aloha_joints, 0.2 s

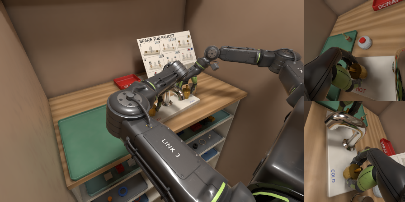R joints 103 63 -99 95 110 -58 -23, 513 -271 61, -1 -1 -100, 63 77 -2, 34, tips 14 23 124, 24 72 125, 5 72 125, -10 40 63, -21 39 56. L joints 102 1 -96 79 67 -96 104, 537 -39 65, 0 1 -100, -88 -47 0, 34, tips 15 -21 124, 24 -71 125, 6 -69 125, -10 -40 63, -21 -39 57. Torso joints 308. Base. Camera 111 354 505, 60 -56 -57, -69 -72 -1
[1.772, 0.024, -1.683, 1.387, 1.165, -1.679, 1.820, 0.36, 0.015, -0.021, 0.124, 0.024, -0.071, 0.125, 0.006, -0.069, 0.125, -0.010, -0.040, 0.063, -0.021, -0.039, 0.057, 1.796, 1.096, -1.734, 1.649, 1.912, -1.013, -0.404, 0.36, 0.014, 0.023, 0.124, 0.024, 0.072, 0.125, 0.005, 0.072, 0.125, -0.010, 0.040, 0.063, -0.021, 0.039, 0.056, 0.308, 0.000, 0.000, 0.000]

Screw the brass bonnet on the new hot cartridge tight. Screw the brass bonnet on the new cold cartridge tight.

[1.767, 0.143, -1.667, 1.518, 1.126, -1.485, 1.548, 0.20, 0.018, -0.057, 0.111, 0.021, -0.051, 0.119, 0.006, -0.052, 0.118, -0.010, -0.040, 0.060, -0.020, -0.040, 0.054, 1.877, 1.128, -1.817, 1.803, 1.613, -0.942, 0.150, 0.20, 0.019, 0.057, 0.112, 0.022, 0.052, 0.120, 0.005, 0.054, 0.119, -0.010, 0.040, 0.061, -0.020, 0.039, 0.055, 0.307, 0.000, 0.000, 0.000]
